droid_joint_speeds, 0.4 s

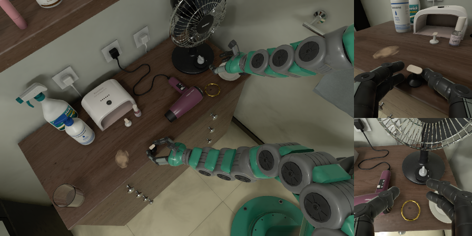R joints 16 3 6 33 41 -6 45, 637 -424 179, 70 -30 -65, -40 -92 0, 44, tips 0 -31 145, 12 30 146, -12 30 146. L joints -25 17 -18 28 61 -15 86, 753 -46 23, 94 8 -34, 5 -99 -10, 28, tips 0 23 145, 12 -22 147, -12 -22 147. Camera 497 150 903, 23 -37 -90, -90 -42 -6

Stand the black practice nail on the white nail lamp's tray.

[0.00, 0.00, 0.00, 0.00, 0.00, 0.00, 0.00, 0.65, 0.000, 0.000, 0.000, 0.000, 0.000, 0.000, 0.000, 0.000, 0.000, 0.00, 0.00, 0.00, 0.00, 0.00, 0.00, 0.00, 0.89, 0.000, -0.015, 0.000, 0.000, 0.015, 0.000, 0.000, 0.015, 0.000]
